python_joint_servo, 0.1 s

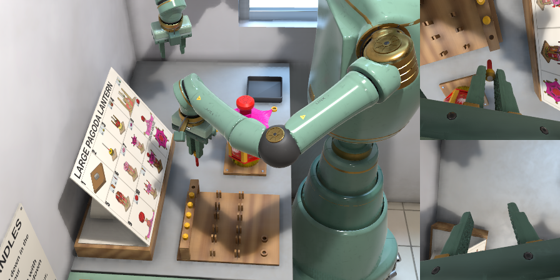R joints 98 27 -102 81 -132 111 96, 538 -198 263, 6 -26 -96, -97 -22 0, 50. L joints 73 31 -80 89 106 -107 -38, 492 151 174, 1 -1 -100, 78 -63 1, 14. Torso joints 420. Base. Camera 474 1182 1220, -2 -72 -70, -100 7 -5
right.servo_j([1.713, 0.466, -1.784, 1.421, -2.305, 1.934, 1.672])
right.gripper.move(0.050)
left.servo_j([1.277, 0.542, -1.401, 1.561, 1.851, -1.864, -0.664])
left.gripper.move(0.014)
torso.move(0.420)
base.move(0.000, 0.000, 0.000)

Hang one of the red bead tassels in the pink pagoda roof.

right.servo_j([1.713, 0.467, -1.784, 1.422, -2.305, 1.933, 1.672])
left.servo_j([1.344, 0.496, -1.442, 1.655, 1.929, -1.922, -0.500])
left.gripper.move(0.000)
